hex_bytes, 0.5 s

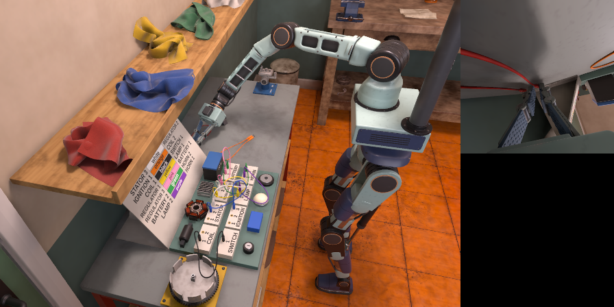R -185 901 1088, -52 50 -70, 80 0 -60, 12. Base. Camera 1721, -2 66 75, 100 3 0

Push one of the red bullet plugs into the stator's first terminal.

7D98177CD800800800FF9800800800
